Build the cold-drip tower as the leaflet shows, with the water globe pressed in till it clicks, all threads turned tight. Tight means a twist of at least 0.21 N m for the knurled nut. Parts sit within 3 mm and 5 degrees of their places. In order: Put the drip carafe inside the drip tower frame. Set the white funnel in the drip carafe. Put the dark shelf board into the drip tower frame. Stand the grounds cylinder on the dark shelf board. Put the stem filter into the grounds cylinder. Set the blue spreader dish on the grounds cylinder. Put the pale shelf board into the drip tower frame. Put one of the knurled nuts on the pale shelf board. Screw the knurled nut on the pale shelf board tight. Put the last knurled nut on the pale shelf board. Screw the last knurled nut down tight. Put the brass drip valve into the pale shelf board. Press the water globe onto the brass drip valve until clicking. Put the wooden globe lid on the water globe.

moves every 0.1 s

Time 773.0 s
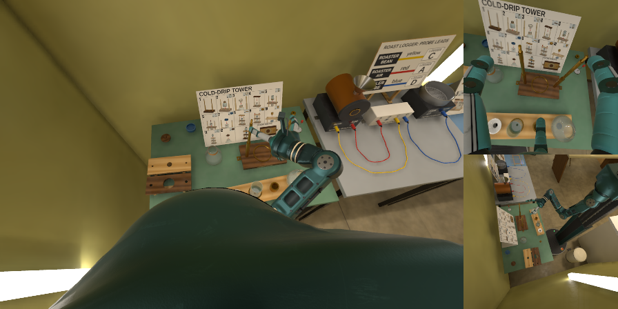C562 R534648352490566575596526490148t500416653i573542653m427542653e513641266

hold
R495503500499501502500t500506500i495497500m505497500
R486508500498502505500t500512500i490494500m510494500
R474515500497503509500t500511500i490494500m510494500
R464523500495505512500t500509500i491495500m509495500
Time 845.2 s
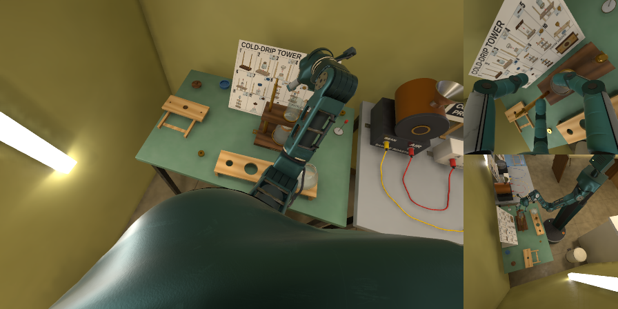C562 R555615381504584554495554416047t500469652i527515652m472516652e526623296

Rt500503500i497498500m503498500
Rm504498500
Rt500500501i500500501m500500501
Rt500501500m501500500 B507500494
Rt500503499i497498499m503498499 B519500483
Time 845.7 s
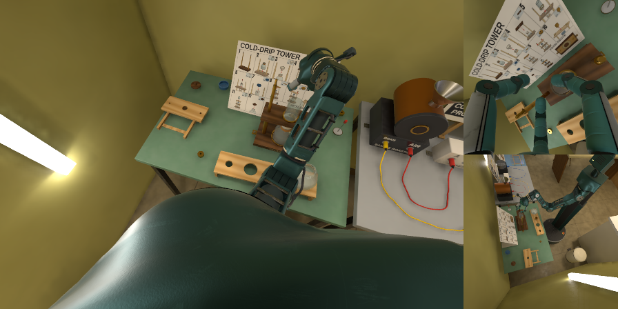C562 R555614381504584555495555416040t500472652i524514652m475514652e525623297

Rt500507498i492495497m508495497 B533499471
Rt500501500i498499500m502499500 B544498460
R500503505t500498501i503502501m498501501 B553498454
Ri505503502 B559497449
R501500500 B562497446
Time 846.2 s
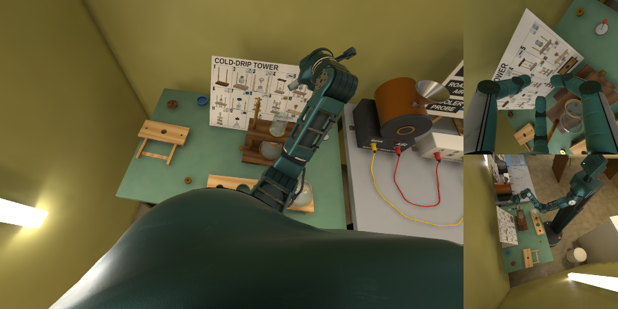C562 R555615381504584554495554416037t500473652i523513652m477513652e525623293

B561497447
B557497450
B551498455
B541498466
B529499475
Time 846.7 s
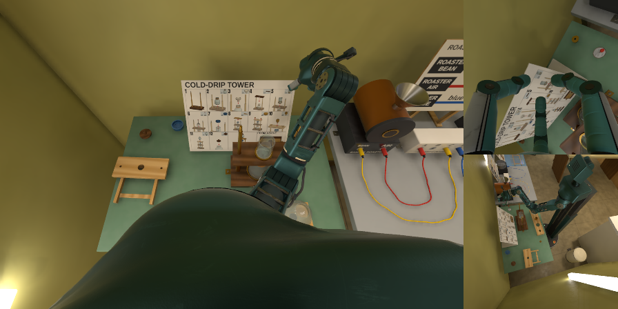C562 R555615380504584554495554416038t500473652i523514652m476514652e526623294

R500498497 B515499487
R499498497
hold
hold
R500500500
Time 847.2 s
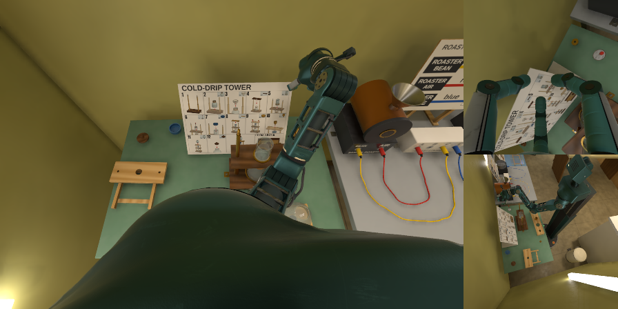C562 R554615381504584554495555416038t500473652i523514652m476514652e526623297

hold
hold
hold
hold
R505506496498499499500 B500500500
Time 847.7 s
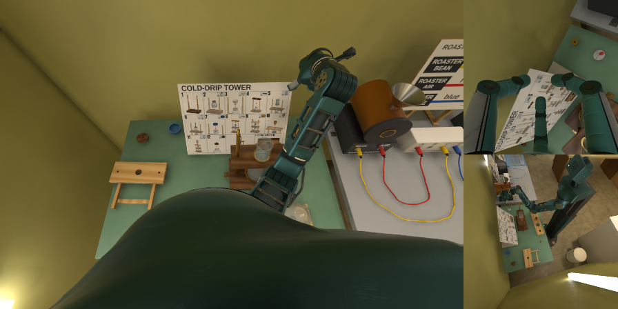C562 R555615381504584554495554416038t500473652i523514652m476514652e526623296

R511513493494499498500
R519522489491498497500
R525529485488497497500
R528533482486496497500
R529534482486496497500
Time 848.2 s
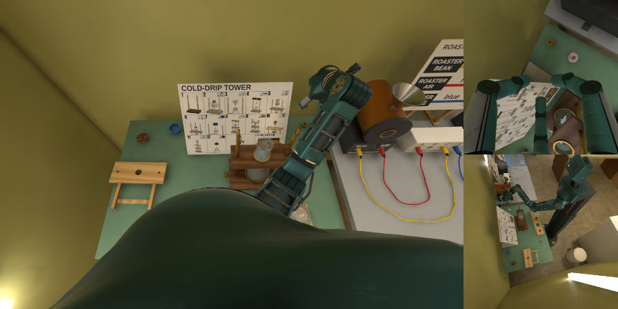C562 R567630373506593536502536407038t500473652i523514652m476514652e530622294

R528536484486496498500
R527538486486497499500
R524540491486498500500
R520543497486499501500
R515544503487501503500
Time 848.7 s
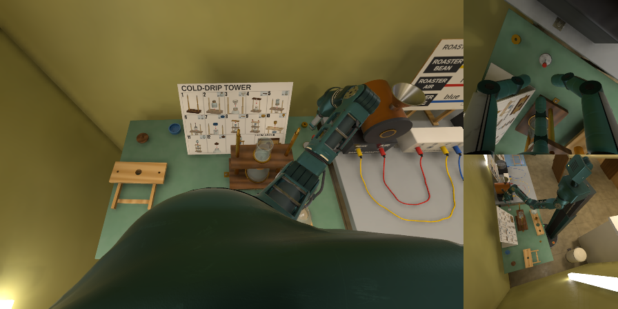C562 R579650367505599513506512401038t500473652i524514652m476514652e536617296

R510541507489502503500
R506532506493502502500
R502522503496502502500
R501510501
R500502501
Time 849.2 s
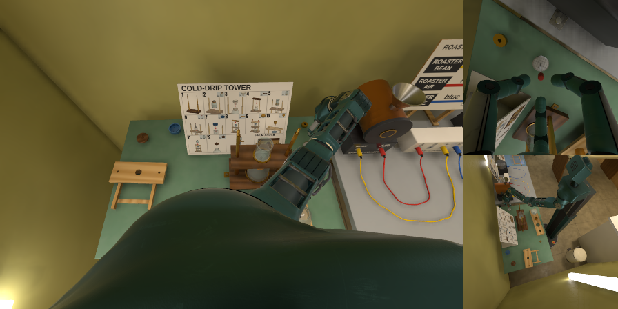C562 R582665369500600500503500400038t500473652i524514652m476514652e540609301

hold
hold
hold
R500506500t500503500i498499500m502499500
R501511499t500505500i496498500m504498500
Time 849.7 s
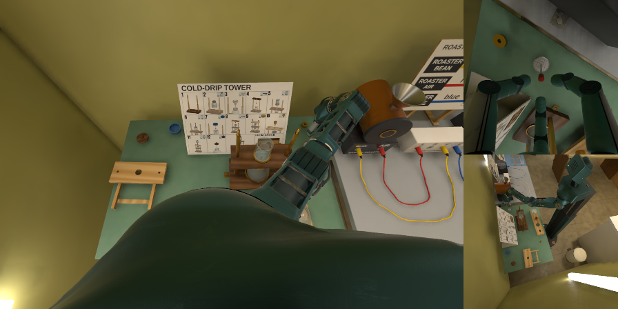C562 R582667369500600500503500400036t500474652i523513652m477513652e539609301

R501514500t500505500
R501514500t500505500i496498500m504498500
R500512500t500505500i496498500m504498500
R500509500t500505500i496498500m504498500
R500505500t500505500i496497500m504498500
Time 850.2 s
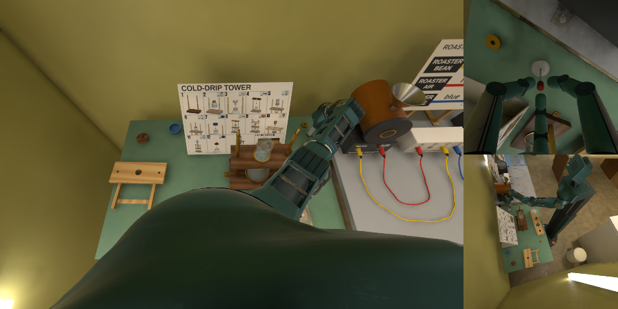C562 R582673368500600500503500400022t500482652i517510652m483510652e540608301

Rt500505500i496497500m504498500
Rt500505500i496497500m504498500
Rt500505500i495497500m504498500
Rt500505500i495497500m504498500
Rt500505500i495497500m504498500
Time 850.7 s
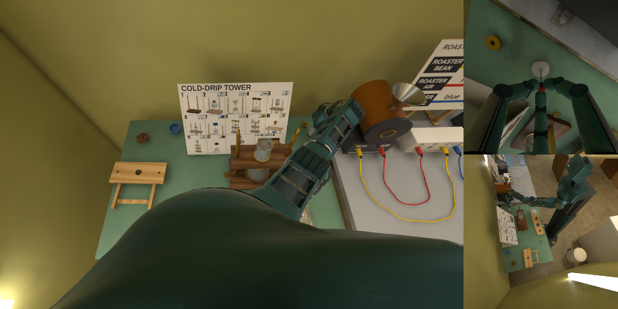C562 R583673369500600500503500400010t500489653i511507653m487507653e540608301

Rt500501499i498499499m501499499
Rt500504497i494497496m506497496
Rt500507495i490494493m510494494
Rt500508496
R500499500i491495495
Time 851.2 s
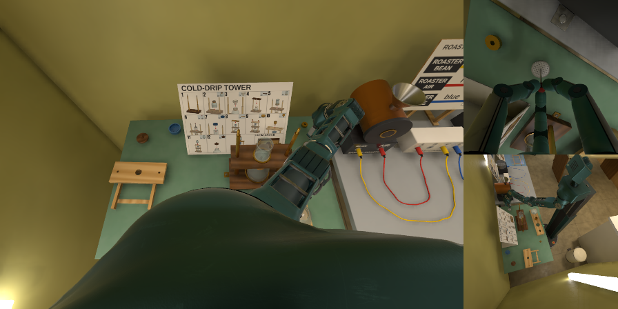C562 R583674368500600500503500400007t500490652i510506652m488507652e540608301

R500496500
R500492500e500491501
R500487500e500484501
R500481500e500480501
R499477500e500480500
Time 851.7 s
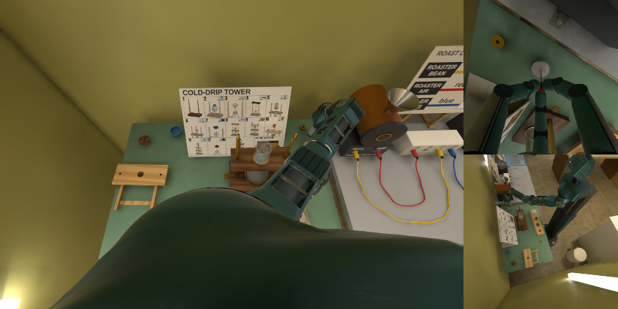C562 R583673369500600500503500400007t500490652i510506652m488507652e540609301

R500473500e500479500
R500475500e500479500
R500478500e500479500
R499480500e500480500
R499479500e500480500
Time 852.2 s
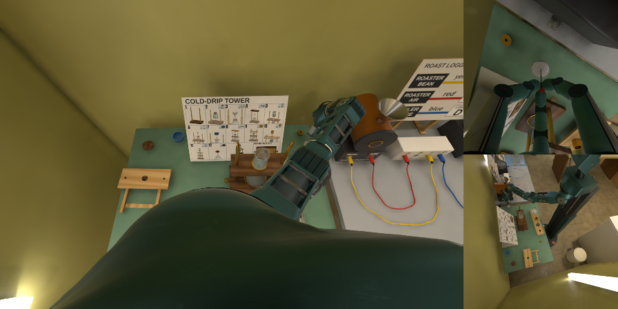C562 R583672369500600500503500400007t500490652i510506652m488507652e540608301

R500478499e500479500
R500478499e500478500
R500479500e500477500
R499479500e500478501
R500479500e500478501
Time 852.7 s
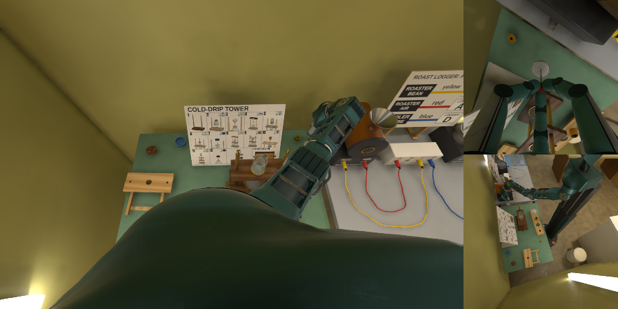C562 R582672369500600500503500400007t500490652i510506652m488507652e540610301

R500478500e500479500
R500478500e500479500
R500479500e500479500
R500479500e500479500
R500479500e500479500
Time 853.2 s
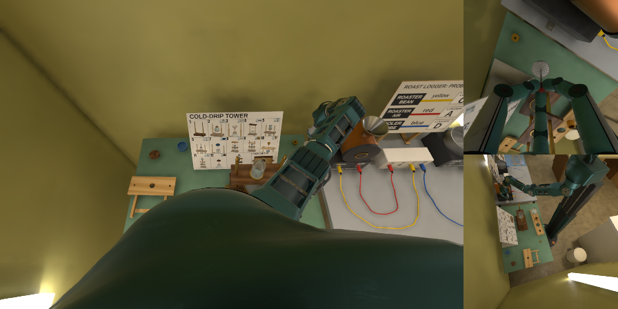C562 R583672369500600500503500400007t500490652i510506652m488507652e540608301

R500480500e500479500
R499483500e500479500
R500486500e500479501
R500492500e501487501
hold
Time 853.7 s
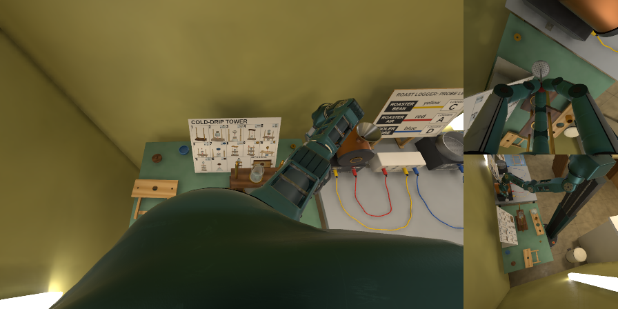C562 R583674369500600500503500400007t500490652i510506652m488507652e540608302

hold
hold
hold
R491496499
R481492498
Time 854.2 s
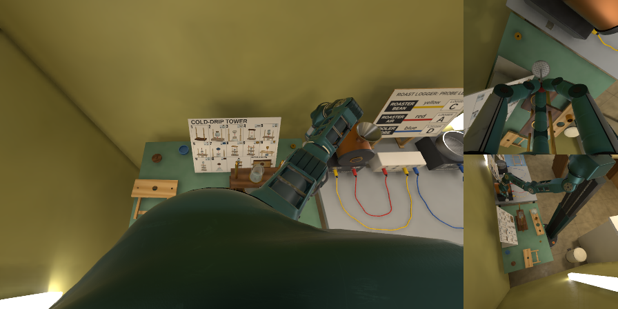C562 R581673369500600500503500400007t500490652i510506652m488507652e539610301

R468489496500499500500
R459486494
R454486489499498500500
R455486484499497500500
R457486479499496501500
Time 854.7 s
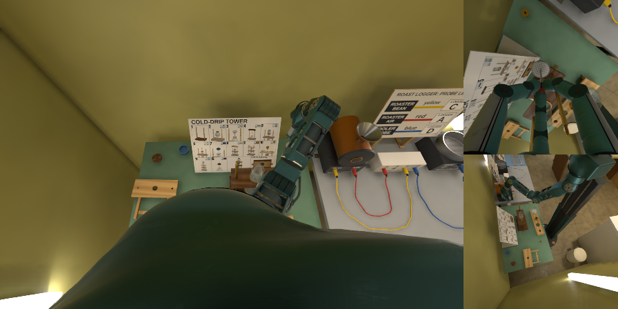C562 R558665362501600500507500400007t500490652i510506652m488507652e525625293

R458486475500495501500
R459487472500494501500
R460488470499493501500
R461489469499493501500
R462490469499493501500
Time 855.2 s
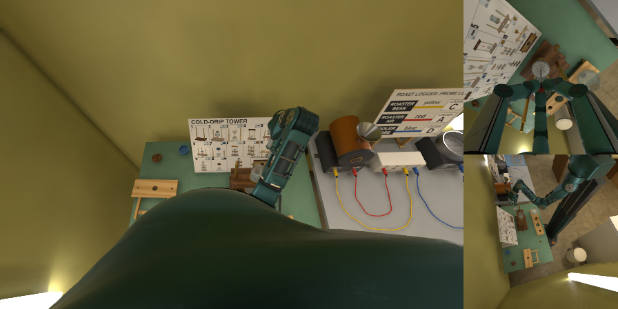C562 R536658347501600501519501402007t500490652i510506652m488507652e513636281

R464494470499492501500
R467498472499493501500
R477504480499494501500
R486509489499496500500
R494507496499498500500
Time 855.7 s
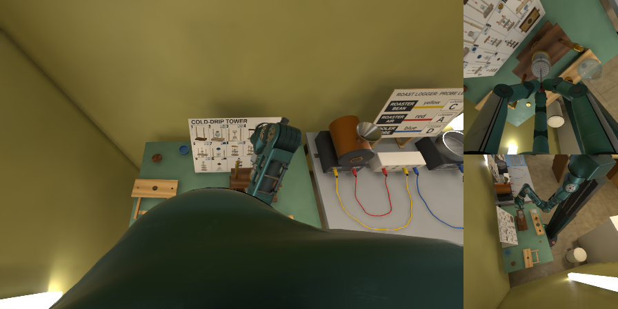C562 R523660336501600500529500404007t500490652i510506652m488507652e505641271

R499503499
hold
R500500500
hold
R499501499
R499502498500500499500
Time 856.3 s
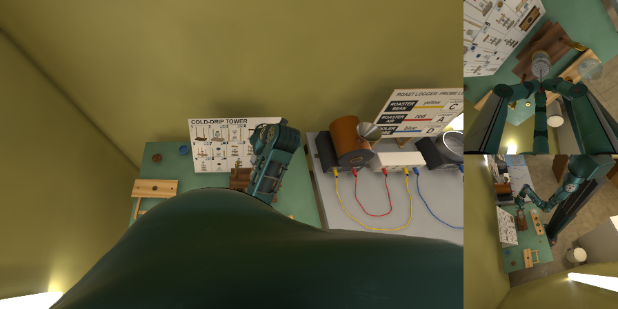C562 R523660335500600500529500404007t500490652i510506652m488507652e505641271

R499503498
R499504499m509494495
R500504500m509493495
R500504500m509493495
R500504500i491496495m509493495
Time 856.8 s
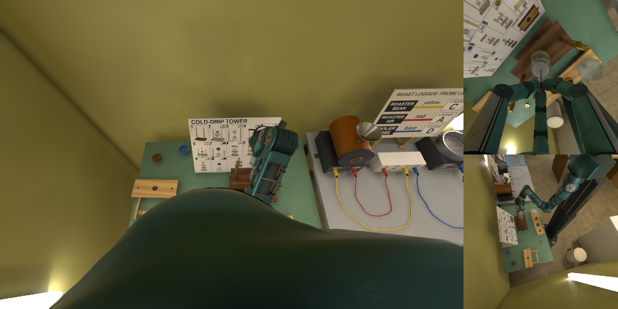C562 R523662335501600500529500404007t500490652i510506652m488507652e504642269

R500504500m509493495
R500504500m509493495
R500504500m508493495
R500503500m508493495
Rm508493495
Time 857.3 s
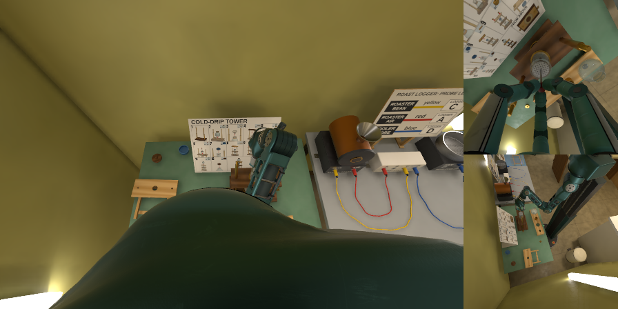C562 R523664335501600500529500404007t500490652i510506652m488507652e503642268

Rm509493495
Rm509493495
R500501500m508493495
R500507500m508493495
R500515499m508493495
R500521499m509493495
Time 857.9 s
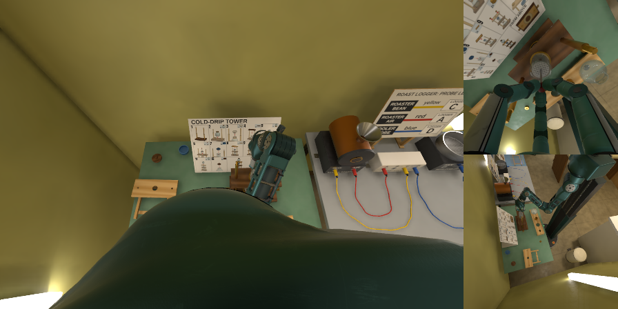C562 R523669335501600500529500404007t500490652i510506652m488507652e502642266

R500524500m509493495
R500524500m508493495
R499522500m508493495
R499517500m508493495
R500511500m509493495
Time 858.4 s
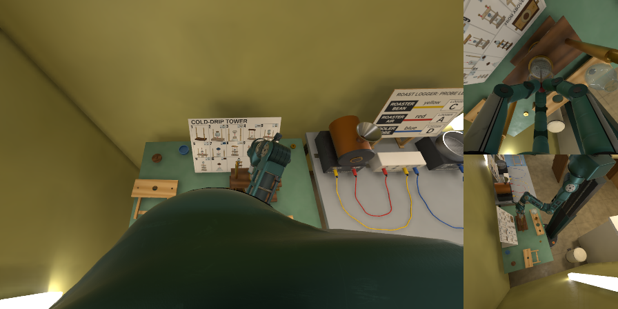C562 R523680335501600500529499404007t500490652i510506652m488507652e500643262

R500508500m509493495
R500506500i491496495m509493495
Rm509493495
R500501500m509493495
Rm509493495
Rm509493495
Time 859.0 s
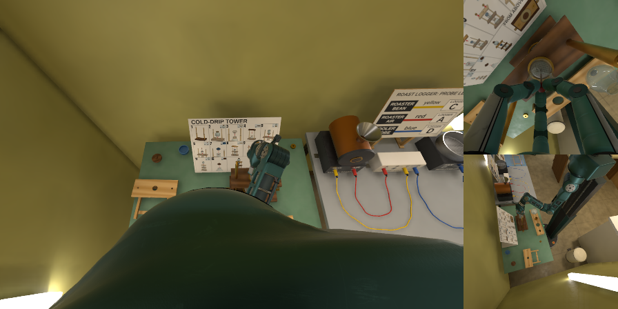C562 R523682335501600500529500404007t500490652i510506652m488507652e500644261

Rt500505498i493497497m506495497
R500499500t500502499i498499499m502498499
Rt500499500i501500500m499500500
R500498500t500499500i501501500
R500497500t500498500m499501500
R500494500500500501500
R500491500
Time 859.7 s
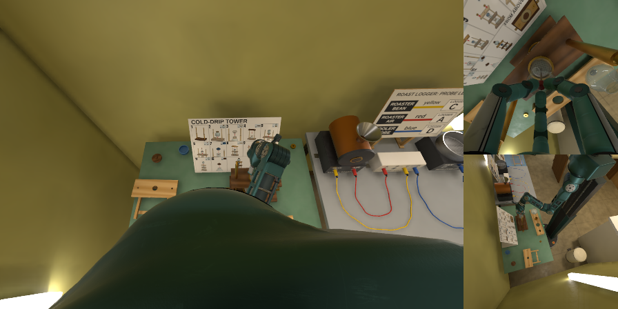C562 R523681335501600500529500404011t500488652i512507652m487508652e500643261

R500490500t500498500
R500491500i501500500m501499500
R500495500
Rt500499500
hold
hold
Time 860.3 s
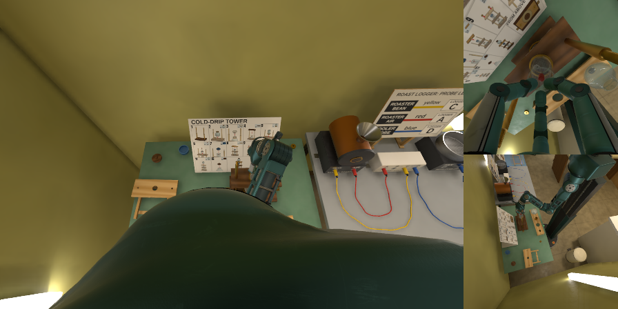C562 R523677335500600500529500404013t500485652i513507652m487507652e501643263

R500490500501497500500t500494500i505503500m495503500
R499479501502494500500t500489500i510506500m490506500
R496468504503490499500t500484500i514508500m486508500
R491461508503486498500t500483500i516509500m484509500
R486461513504484498500t500482500i516509500m484509500
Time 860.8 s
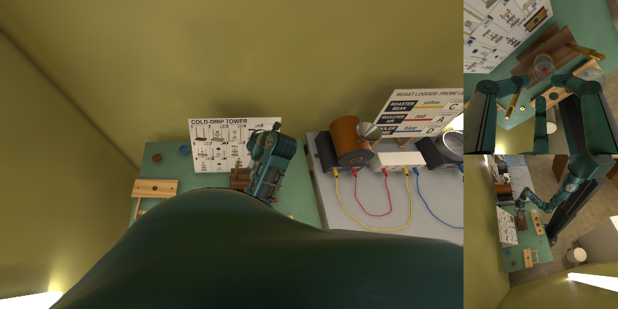C562 R521664337502600505543503410043t500469652i525515652m475514652e503642268

R482466517504483499500t500484500i516509500m484509500
R478473521504483499500t500489500
R474479525504483498500
R470486529504483498500
R468491531505484498500
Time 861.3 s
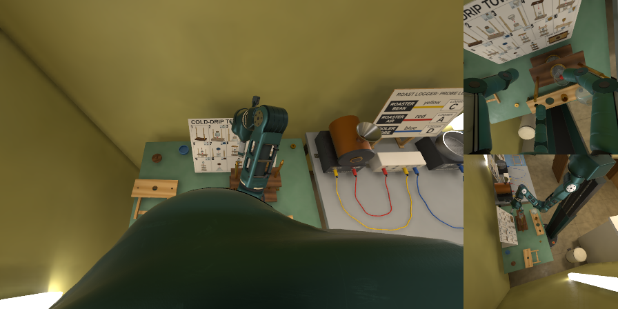C562 R508651349503599513569508428077t500453652i541523652m460523652e504638281

R466495533505484498500
R464497533505483497500
R462499532505483497500
R462501530506484497500
R462502528506484497500
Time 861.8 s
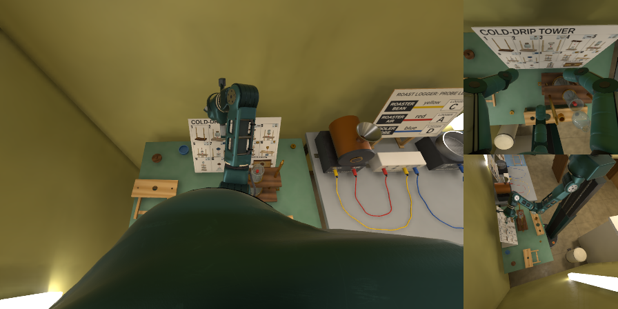C562 R488649367503597523588508454077t500453653i541524652m459523652e498633292

R462502526506484496500
R461503524506484495500
R460505522507485494500
R460506520507485494500
R460506518507485494500
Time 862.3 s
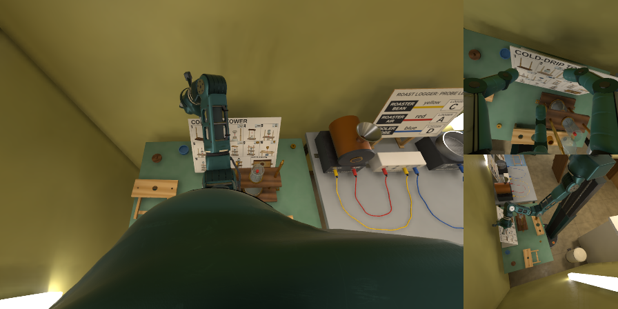C562 R467652380504594535598502483077t500453653i541524652m459523652e488628299

R460507516506485492500
R460508515506486491500
R460509514506487491500
R460509513506487491500
R461510513506487491500
